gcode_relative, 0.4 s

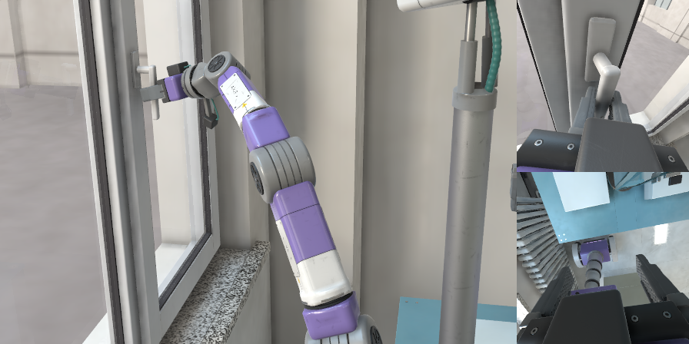R 484 -173 526, 0 0 -100, 0 -100 0, 94. L 447 645 749, 39 87 -29, 91 -41 0, 23. Camera -1061 52 1153, 91 22 -35, 22 -97 -3

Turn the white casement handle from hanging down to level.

T2 G91 G1 X3.2 Y0.2 Z0.6 A-0.3 B-3.6 C-0.1 S0.0
